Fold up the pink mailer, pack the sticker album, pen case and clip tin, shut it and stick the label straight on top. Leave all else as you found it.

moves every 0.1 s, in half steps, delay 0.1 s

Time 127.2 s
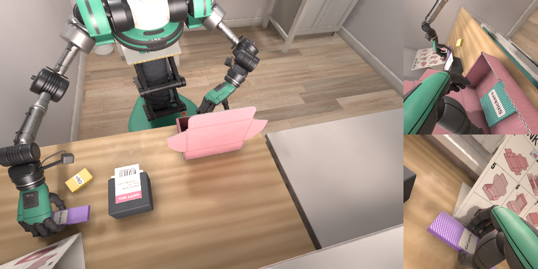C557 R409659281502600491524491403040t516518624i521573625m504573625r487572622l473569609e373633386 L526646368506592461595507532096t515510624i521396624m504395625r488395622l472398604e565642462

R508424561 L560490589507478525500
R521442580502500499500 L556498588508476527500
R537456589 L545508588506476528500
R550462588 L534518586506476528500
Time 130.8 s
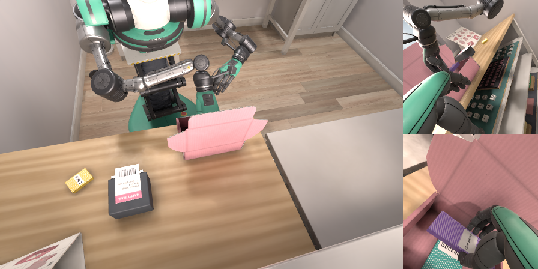C557 R521655359502600492524491403040t515517624i521573625m504572625r488571621l473569609e430631382 L532662417475591466555542572096t515510624i521396624m504395625r488395622l472398604e546655526

R499572503
R500554500
R500532500e494508502
hold
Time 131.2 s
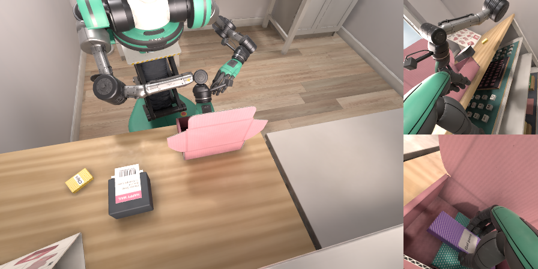C557 R521666359502600491524491403040t515517624i521573625m504572625r488571621l473569609e429636383 L532662417475591466555542572096t515510624i521396624m504395625r488395622l472398604e546655526

R498508501
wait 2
Rt500511498i500495499m500496499r500499500
R498506501t500502500i500499500m500499500r500499500
R500504500t500499500i500501500m500501500r500501500l500501500
R500496500t500498500i500501500m500501500r500502500l500502500
R498466501t500498500i500502500m500502500r500503500l500503500
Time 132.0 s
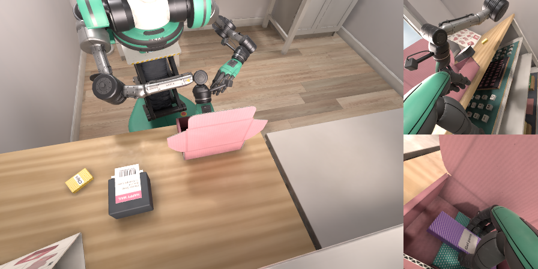C557 R521666359502600491524491403043t515516624i521574625m504573625r488572621l473569609e429635383 L532662417475591466555542572096t515510624i521396624m504395625r488395622l472398604e546655526

R498430501t500498500i500503500m500503500r500503500l500504500
R490406502498498501500t500494500i500508500m500508500r500509500l500510500
R474402505496492501500t500489500i500512500m500513500r500514500l500519500e486456480
R443420508494484502500t500485500i500516500m500517500r500517500l500521498e443450466
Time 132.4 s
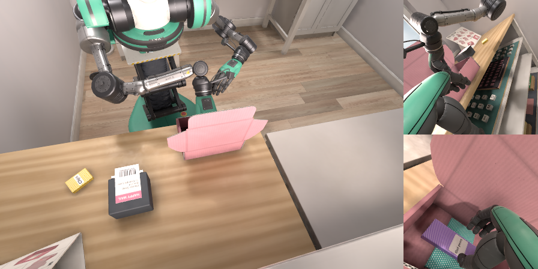C557 R519652360502600491525491404052t515512624i521579625m504579625r488579621l473577609e428629380 L532662417475591466555542572096t515510624i521396624m504395625r488395622l472398604e546655526

R414440510491476503500t500483500i500517500m500518500r500516500l500518495e408464464
R400454507489470506500t500483499i500517499m500518500r500515500l500510496e390482474
R399454503489466506500i500512499m500514500r500514500l499511494e386488486
R401454498489466506500t500494499i500507499l499507496e383486496
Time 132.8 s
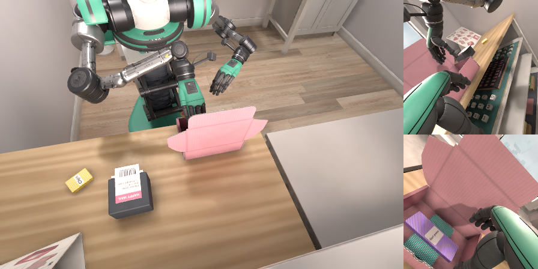C557 R502639361502599484542484411095t515491624i521601625m504601626r488599622l473597606e407623375 L532662417474591466555542572096t515510624i521396624m504395625r488395622l472398604e546655526

R405458492488466507500i500503499r500505500l499506497
R413460483488464507500
R419464477488464507500e396496523
R427468469488464507500
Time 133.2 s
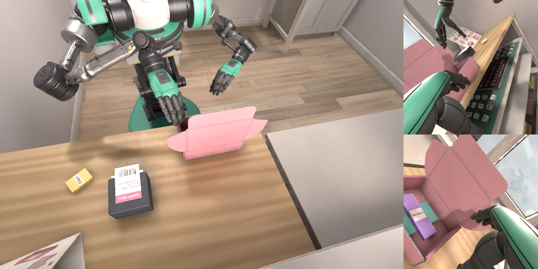C557 R483630358503597475564479427096t515488623i521603625m504607626r488607622l472604603e383621377 L532662417474591466554542572096t515510624i521396624m504395625r488395622l472398604e546655526

R434472465488466507500
R441476460487466505500
R444480457487464505500
R449488453489464504500
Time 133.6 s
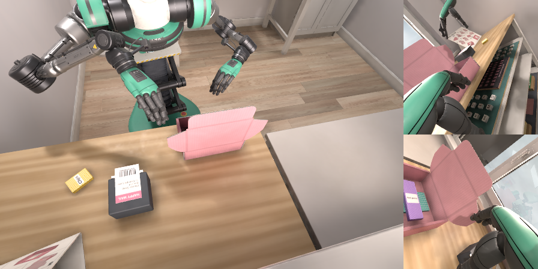C557 R469624350507594467582476448096t515488623i521602625m504607626r488607622l472605602e366618385 L532662417474591466554542572096t515510624i521396624m504395625r488395622l472398604e546655526

R452492450489466504500
R454498449487466505500
R454502449485464506500
R455508448485464506500
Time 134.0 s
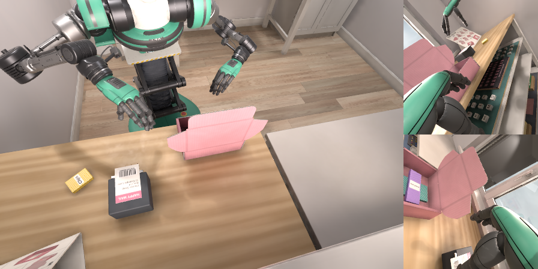C557 R459623339513591462593475473096t515488623i521602625m504607626r488607622l472605602e356616392 L532662417475591466555542572096t515510624i521396624m504395625r488395622l472398604e546655526

R455512448488466507500
R454518451488466507500
R453522453487464505500
R450528457485464506500
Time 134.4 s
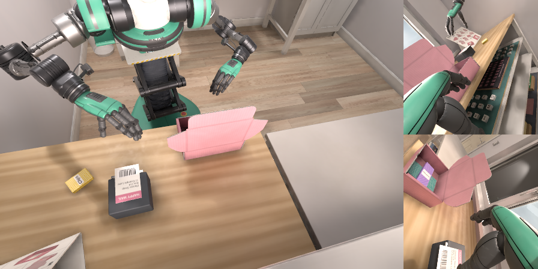C557 R450626328520588457597477500096t515488623i521602625m504607626r488607622l472605602e354617394 L532662417475591466555542572096t515510624i521396624m504395625r488395622l472398604e546655526

R447532460486464507500
R446534462486464507500
R443538468488464507500
R438542472487466505500e502506499
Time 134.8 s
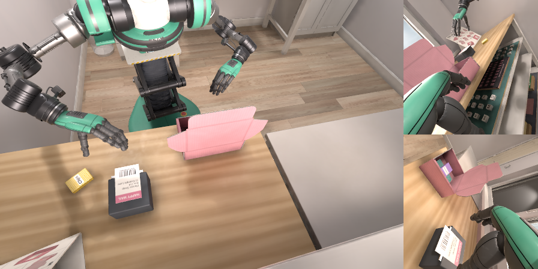C557 R439633320529585455594482528096t515488623i521602625m504607626r488607622l472605602e355620394 L532662417475591466555542572096t515510624i521396624m504395625r488395622l472398604e546655526

R435546473485466506500
R428548478486464507500
R426552485488464507500
R423554488488466507500
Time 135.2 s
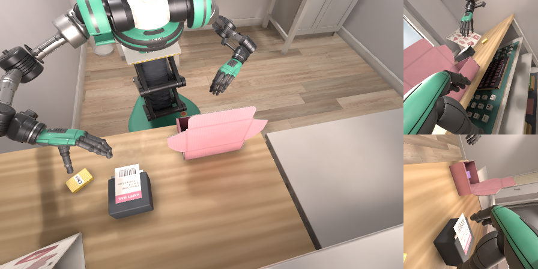C557 R425643314538581456584489553096t515488623i521602625m504607626r488607622l472605602e356622394 L532662417475591466555542572096t515510624i521396624m504395625r488395622l472398604e546655526

R421554488486466507500
R426550491488468507500
R438544493489472506500
R463526497493484505500
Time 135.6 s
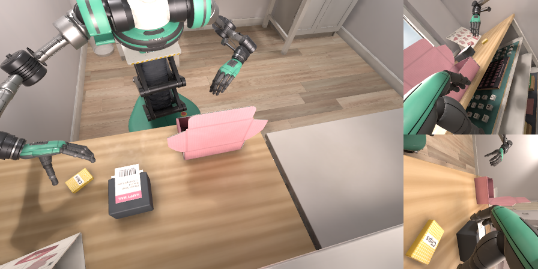C557 R409654312546579459569498572096t515488623i521602625m504607626r488607622l472605602e358624392 L532662417475591466555542572096t515510624i521396624m504395625r488395622l472398604e546655526

R487508500499494503500
hold
hold
R506522500499504503500t500505501i500499500m500497500r500497500l500498501
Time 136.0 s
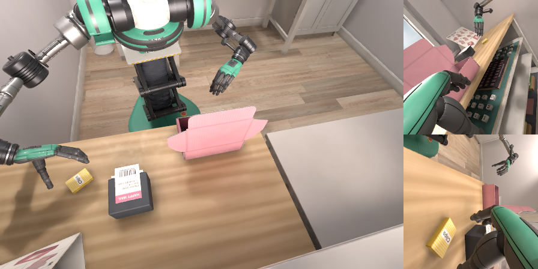C557 R406656312547579460565499576096t515488623i521602625m504607626r488607622l472605602e359624392 L532662417475591466555542572096t515510624i521396624m504395625r488395622l472398604e546655526

R513542500499508503500m500495500r500495500l500497502
R511550500500506500500e495510508
R504546500t500503501i500504499m500501500l500498501
R502544499500502500500t500500501i500504499m500498500r500499500
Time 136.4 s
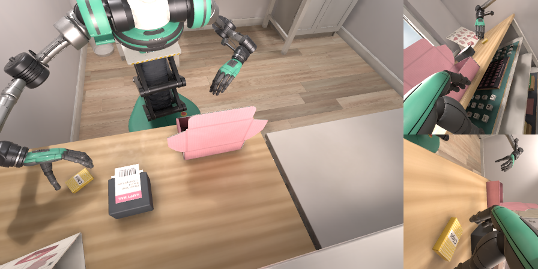C557 R408664312545579458568500573092t515493624i521597627m504602626r488602622l472602604e358626393 L532662417475591466555542572096t515510624i521396624m504395625r488395622l472398604e546655526

R502538499
R500522500
hold
R500500500
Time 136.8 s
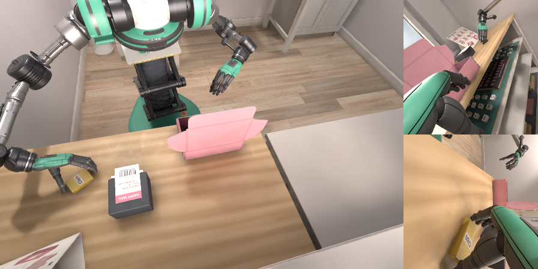C557 R408671312545579458569500573093t515493625i521601626m504601626r488601622l472601604e359628394 L532662417475591466555542572096t515510624i521396624m504395625r488395622l472398604e546655526

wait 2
Rt500501500m500498500r500497500l500502499
Rt500503500i500498500m500496500r500495500l500501500
Rm500496500
Ri500497500m500496500r500495500l500498501
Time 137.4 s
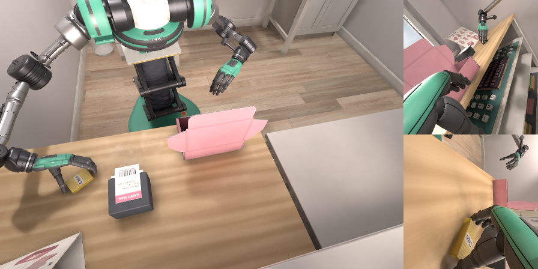C557 R408671312545579458569500573090t515494624i521600626m504598626r488598622l472602603e359628393 L532662417475591466555542572096t515510624i521396624m504395625r488395622l472398604e546655526

Ri500497500m500495500r500495500l500496502
Ri500496500r500495500l500496502
Rt500495500m500495500r500495500l500495502
Ri500497500m500495500r500495500l500495502
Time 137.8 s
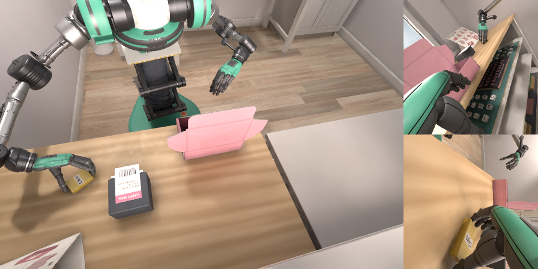C557 R408671312545579458569500573083t515497625i521597626m504593626r488592622l473596606e359628393 L532662417475591466555542572096t515510624i521396624m504395625r488395622l472398604e546655526

Ri500496500m500495500r500495500l500495502
Rm500495500r500495500l499494501
Ri500496500m500495500r500495500l499495500
Ri501496500m500495500r500495500
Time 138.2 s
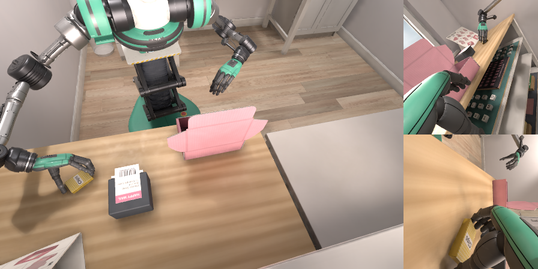C557 R408671312545579458569500573083t516492624i520593626m504587626r488586622l473587610e359628393 L532662417475591466555542572096t515510624i521396624m504395625r488395622l472398604e546655526

Ri501496500m500495500r500495500l500500499
Ri501496500m500495500r500495500l500497499
Ri500495500m500495500r500495500l500495500
Ri500495500m500495500r500495500
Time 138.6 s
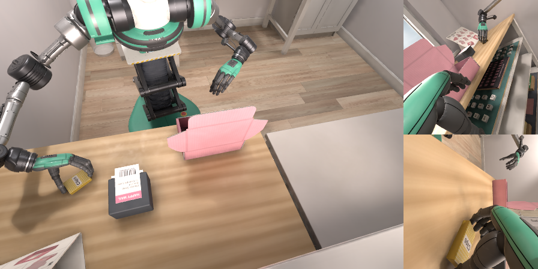C557 R408671312545579458569500573079t515492624i521590625m504581626r488580622l473583609e359628393 L532662417475591466555542572096t515510624i521396624m504395625r488395622l472398604e546655526

Ri500495500m500494499r500495500l500494500
Ri501495500m500500499r500495500l500494500
Ri501495500r500495500l500494500
Ri501495500r500495500l500495500
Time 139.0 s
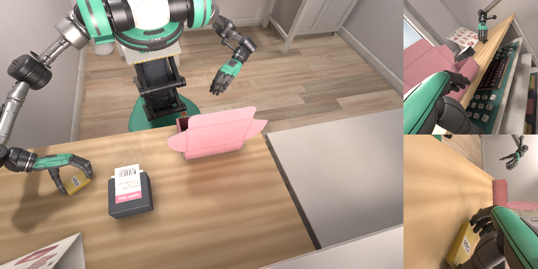C557 R408671312545579458569500573077t516490624i521586625m504579625r488574622l473576609e359628393 L532662417475591466555542572096t515510624i521396624m504395625r488395622l472398604e546655526

Ri500495500r500495500l500495500
Ri500495500r500495500l500495500
Ri500495500r500495500l500495500
Ri500495500r500495500l500495500
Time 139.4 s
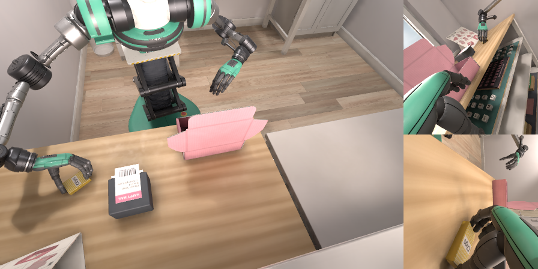C557 R408671312545579458569500573075t516491624i520581625m504580625r488568622l473570609e359628393 L532662417475591466555542572096t515510624i521396624m504395625r488395622l472398604e546655526

Ri501495500r500495500l500495500
Rt499502501i501500500r499498500l500499500
Rt499510502i500497500m500499500r500511500l500511500
Rt500518503i500494500m500497500
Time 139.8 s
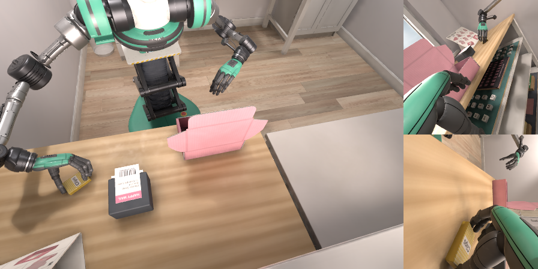C557 R408671312545579458569500573074t515491624i521580625m504580625r488563622l473566609e359628393 L532662417475591466555542572096t515510624i521396624m504395625r488395622l472398604e546655526

R500494500t501522503i500491499m500496500r500510500
R501464502t501518502i500490499m500495499
R506430504i500488498m500494499
R525416521500502500500i499486498
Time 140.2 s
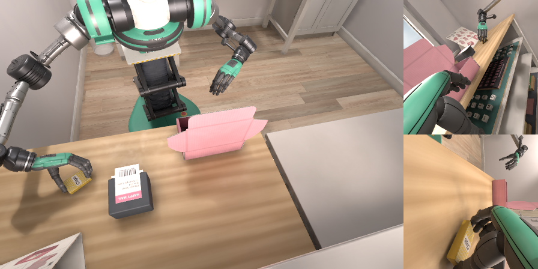C557 R408666312545579458569500573069t515497625i521582626m504579625r487575622l473577609e358626394 L532662417475591466555542572096t515510624i521396624m504395625r488395622l472398604e546655526

R548424538500504500500
R571444553500506500500e465472526
R582464561499508498500
R590474565499510498500
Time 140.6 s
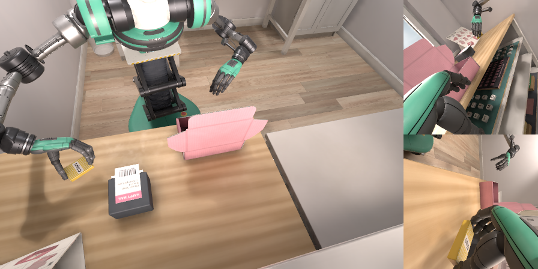C557 R420652321542579456571501570069t515496625i521581625m504578625r487575622l473577609e351620399 L532662417475591466555542572096t515510624i521396624m504395625r488395622l472398604e546655526

R592476564501512497500
R595478561501512497500
R596480558499514498500
R599482555499516498500
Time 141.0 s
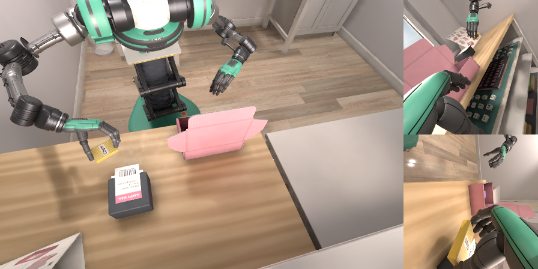C557 R439647334539579452577500563069t515496625i521581625m504578625r487575622l473577609e349619400 L532662417475591466555542572096t515510624i521396624m504395625r488395622l472398604e546655526

R600484553499518498500
R601488550501518497500e533518469
R603490547501518497500e546520462
R605494542500518500500e560526455
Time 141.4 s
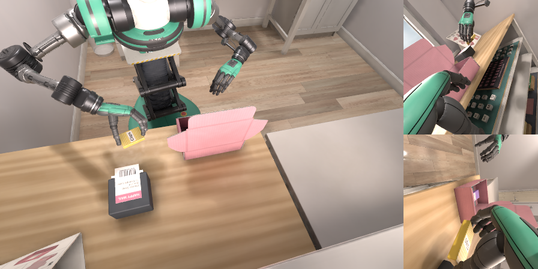C557 R460645344532579448585500552069t515496625i521581625m503578625r487575622l473577609e356623394 L532662417475591466555542572096t515510624i521396624m504395625r488395622l472398604e546656526

R606494540499520498500
R609498537499520498500
R610498532499518498500
R611500530500516500500t501515502m501498500
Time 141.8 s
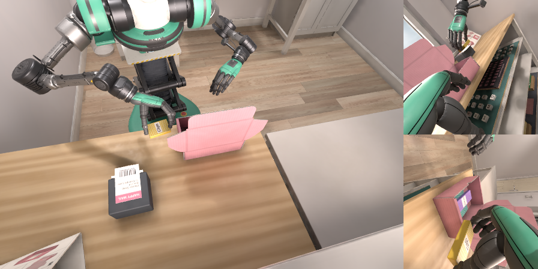C557 R482644353524579443592500540069t515496625i521581625m503578625r487575622l473577609e374629384 L532662417475591466555542572096t515510624i521396624m504395625r488395622l472398604e546655526

R610500526500516500500
R611502523500516500500
R610502521500514500500
R602502518500512500500
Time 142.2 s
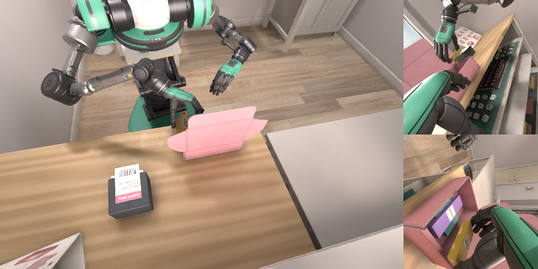C557 R506644358518579441596500529069t515496625i521581625m504578625r487575622l473577609e399633378 L532662417475591466555542572096t515510624i521396624m504395625r488395622l472398604e546655526

R587502515500510500500
R550502509
hold
hold
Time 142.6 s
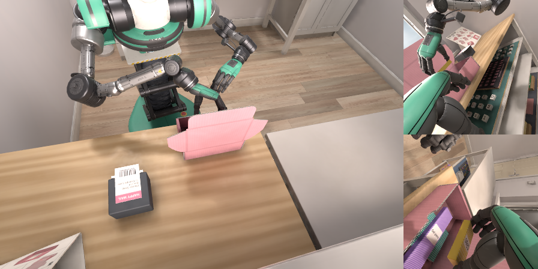C557 R520644361514579440597500524069t516496625i521581625m504578625r487575622l473577609e411632378 L532662417475591466555542572096t515510624i521396624m504395625r488395622l472398604e546655526

R499500498499500498500
hold
R500500500
R500506500
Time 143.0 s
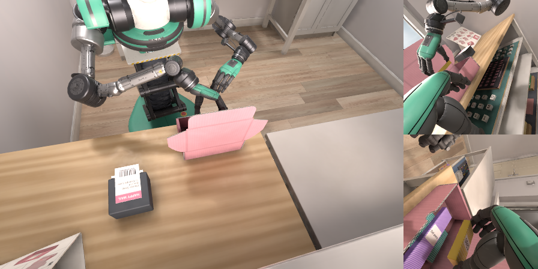C557 R520644361515579440597500523069t516496625i521581625m504578625r487575622l473577609e411633378 L532662417475591466555542572096t515510624i521396624m504395625r488395622l472398604e546655526

R501532497
R502562495e489520506
R500578496
R499574498
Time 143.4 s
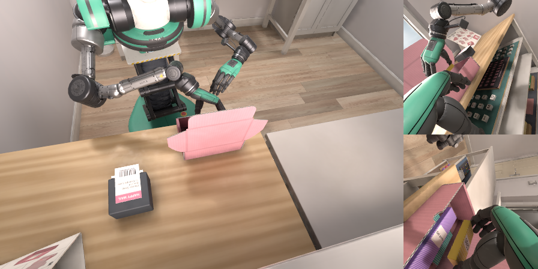C557 R521653360515579440597500523069t516496625i521581625m504578625r487575622l473577609e409637379 L532662417475591466554542572096t515510624i521396624m504395625r488395622l472398604e546656526

R498556501
R499536503t502515502i499487499
R500516500
R498510501501500502500
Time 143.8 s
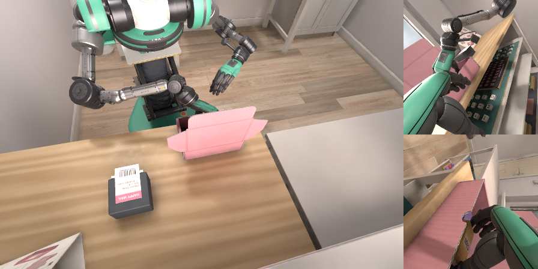C557 R521662360515578440597499524069t516495625i521581626m504578624r487575622l473577609e408640381 L532662417475591466555542572096t515510624i521396624m504395625r488395622l472398604e546656526

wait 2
R499506498t501511502i499491499
Rt500504501i500497500m500499500
R499504498t500499500i500501500m500501500
R499498498i500502500m500502500r500502500l500502500
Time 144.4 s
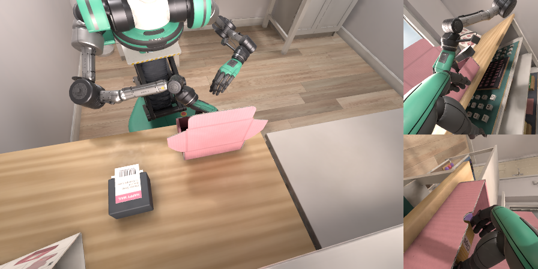C557 R521662360515578440597499524071t515494625i521581626m503578624r487575622l473577609e408640381 L532662417475591466555542572096t515510624i521396624m504395625r488395622l472398604e546656526

R499472498t501499500i500502500m500503500r500503500l500503500
R499444498t500498500i500502500m500503501r500504500l500504500
R501426502t500496499i500507500m500508501r500507500l500507500
R499430503t500496499i500515500m501515501r500514500l500511500
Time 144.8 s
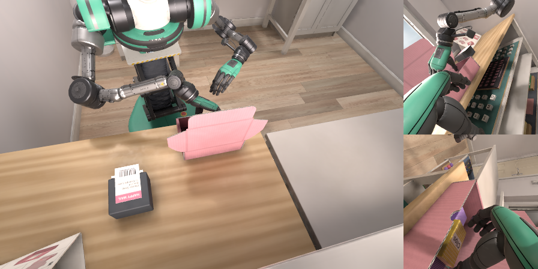C557 R521653360515579440597500524077t516492624i521585626m503582625r487579622l473582609e409636379 L532662417475591466555542572096t515510624i521396624m504395625r488395622l472398604e546656526

R500456500t500496499i500515500m501518501r500518500l500513498
R500484500m501513500r500516500l500511497
R500498500t499500500r500510500l500509496
Rt499502501
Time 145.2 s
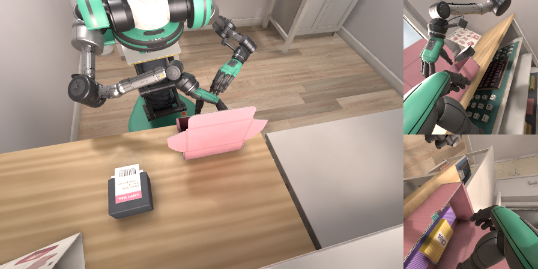C557 R521648360514579440597500524096t516488623i521600626m504599625r487599622l473596606e411634378 L532662417475591466555542572096t515510624i521396624m504395625r488395622l472398604e546656526

Rt499503501
Rt500504501
Rt500504501 Lt500501500i498499500m500513500r500505500l500499500
Li496499500m500538491r500528498l501514505
Rt500501500 Lt500501500i495499500m501556467r501559476l505545501
Lt500501500i496500500m502546452r502556455l507562476
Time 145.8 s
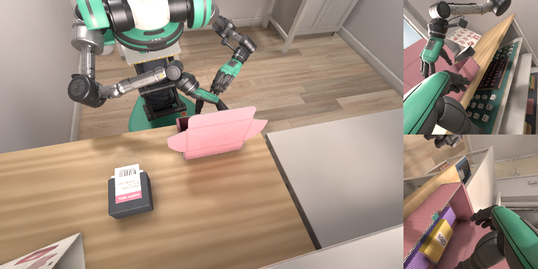C557 R521648360515579440597500524091t515494625i521600626m504600625r487600622l473597606e411634378 L532662417475591466555542572089t515511623i518395624m504421621r487412622l473405607e546656526

Lm502524459r504535451l505548455
Lm501506479r503510469l505520458
Lr500501486l500500478
Ll500499492
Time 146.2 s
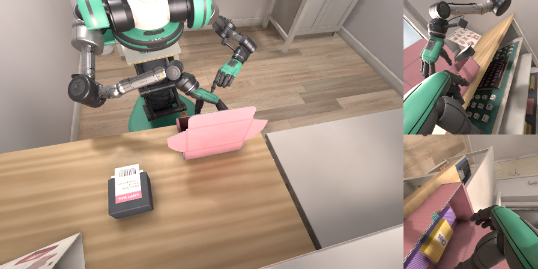C557 R521648360514579440597500524091t515494624i521600626m504600625r487600622l473597606e411634378 L532662417475591466555542572071t515512623i516395624m506456575r490460571l479462565e546656526

Lr500499496l500499496
Rm500499500 Lr500500498l501500498
Rt500498500i498502499m500483497r500490500l499501500
Rt500496499i496504498m501456481r501463491l501479504
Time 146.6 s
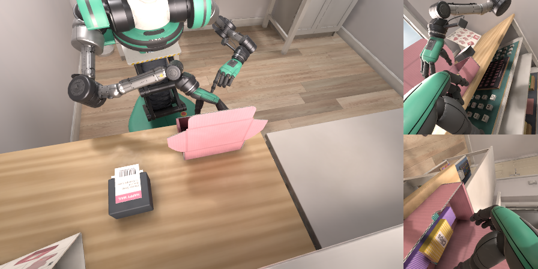C557 R521648360514579440597500524090t515493624i520600626m504596625r487598622l473597606e411634378 L532662417475591466555542572071t515512623i515395624m506457575r490460566l479461560e546656526

Rt500495499i495505498m501451462r502445469l505450491
Rt500496499m502463457r502452452l507443465
Rm501485470r502476454l504465452
Rl501490464
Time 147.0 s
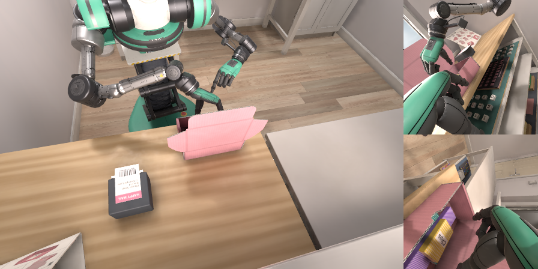C557 R521648360514579440597500524072t515488623i516605624m506545581r490540577l479538577e411634378 L532662417475591466555542572071t515512623i515395624m506457575r490460566l479461560e546656526

Rm500499493l500500486
Rr500501497l501500498
Rl501500498
Rr500500499
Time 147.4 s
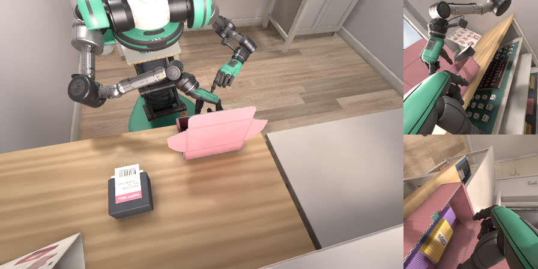C557 R521648360514579440597500524072t515488623i516605624m506544574r490540566l479539561e411634378 L532662417475591466555542572071t515512623i515395624m506456575r490460566l479461560e546656526

hold
Rl500500498
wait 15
R499494498i500498501 L500496496499502498500t500497501i500503501
R491468488499494496500t500506502i499488502 L508486476493508494500t500490501i500511501
R483436476498488494500t500511501i499483501 L517474453486516490500t500484501i500516501
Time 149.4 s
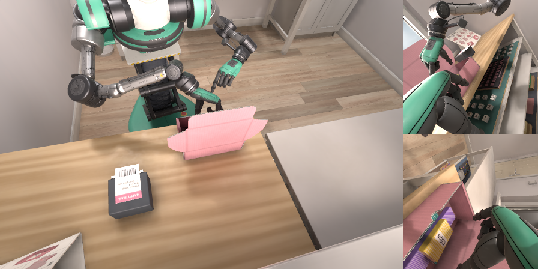C557 R520645359516578440597499525069t515489623i515602625m506544574r490540566l479539560e410633378 L533661415475590465557543570066t515509624i516399625m506457575r490460566l479461560e549655524

R475414467497486492500t500511501 L526462437481524488500i500514500
R471404462499484492500t500511500i500491500 L532456431479528484500t500489500i500505500
R463404463498482490500t500510500 L540452430477528483500t500495500i500505500
R453406466497480491500t500503500i501494500 L547450431477526485500t500495500i500505500m500500499l500500499
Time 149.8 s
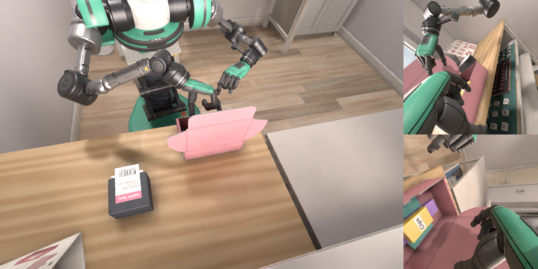C557 R514626352528576441593494536047t515503625i515586626m506544574r490540566l479539560e404626375 L539652400477587457574544551044t515493624i516412625m506457575r490460566l479461560e561652507

R443412468497478491500t500507501i501490500m500500498r500501498l500501498 L551446435476526486500t500492500i500511500m500500497r500500498l500500498
R435422468496476489500t500503500i500501500m501500500r500501500l500501500 L553444436476526486500t500497500i500503500m500500499r500500499l500500499
R429452462495472487500t500505500i500498500 L552442434477528483500t500501500i500498500m500500501r499500500l500500501
R428488454494470485500t500501499i500505500m500500501r500500501e443516514 L550442433477528483500r500500501l500500501
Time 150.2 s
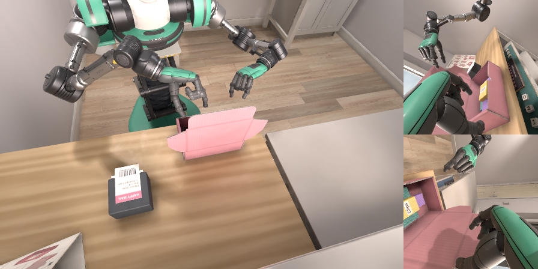C557 R502610345545571446584488553040t515508625i515583626m507544574r490541566l478540559e394623375 L551641386477582447586542528037t515489624i516418625m506457573r490460565l479461559e568647487

R447528447496470484500i500503500 L544444433477526483500m500500501
R468548448497474486500 L537444431477526485500
R486540467 L524448427477526485500
R496514489497496499500 L515450424477526483500
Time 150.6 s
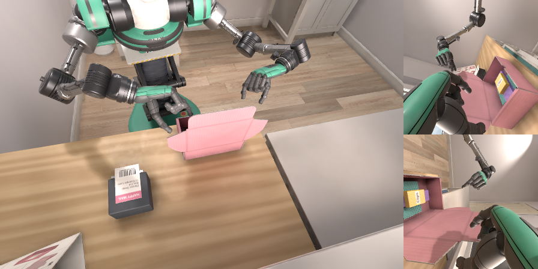C557 R494617335560565453572481567041t515509624i515585626m506544574r490541566l478540560e389629378 L558629371474575439594535503041t515492624i516415625m506457575r490460566l479461560e568638465

L501452421477526483500
L490454421477526483500
L484460423477524485500
L486466433481520488500
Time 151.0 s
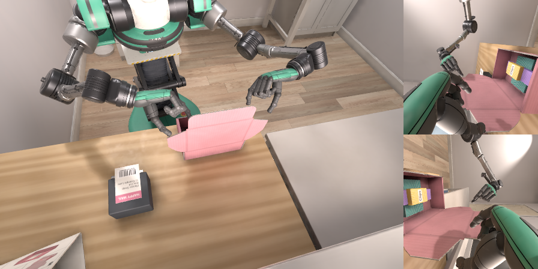C557 R494617335560565453572482567041t515509624i515585626m506544574r490541566l478540560e389629378 L557620354469567433595522479041t515492624i516415625m506457575r490460566l479461560e562624445

L492480460489510493500
L498492488497502497500
hold
hold
